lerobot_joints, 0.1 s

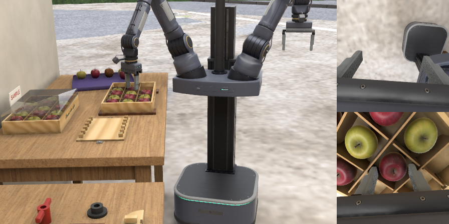R joints 9 17 -20 115 -19 41 17, 358 -378 61, 0 0 -100, -51 -86 0, 56. L joints -17 -20 -31 110 -30 84 -11, 253 400 251, 0 0 -100, 0 -100 0, 110. Torso joints 522. Base. Camera 2260 337 578, -92 -26 -31, -26 96 -3
{"right_j1.pos": 8.7, "right_j2.pos": 17.4, "right_j3.pos": -20.2, "right_j4.pos": 114.9, "right_j5.pos": -18.5, "right_j6.pos": 40.6, "right_j7.pos": 16.5, "right_grip.pos": 51, "left_j1.pos": -16.7, "left_j2.pos": -20.4, "left_j3.pos": -31.0, "left_j4.pos": 110.0, "left_j5.pos": -30.1, "left_j6.pos": 83.7, "left_j7.pos": -10.8, "left_grip.pos": 100, "t1.pos": 522.0, "forward.pos": 0.0, "left.pos": 0.0, "turn_left.pos": 0.0}

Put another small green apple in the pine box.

{"right_j1.pos": 7.0, "right_j2.pos": 12.1, "right_j3.pos": -20.1, "right_j4.pos": 113.8, "right_j5.pos": -19.1, "right_j6.pos": 47.1, "right_j7.pos": 16.5, "right_grip.pos": 51, "left_j1.pos": -16.7, "left_j2.pos": -20.4, "left_j3.pos": -31.0, "left_j4.pos": 110.0, "left_j5.pos": -30.1, "left_j6.pos": 83.7, "left_j7.pos": -10.8, "left_grip.pos": 100, "t1.pos": 521.9, "forward.pos": -0.2, "left.pos": -0.1, "turn_left.pos": 0.0}
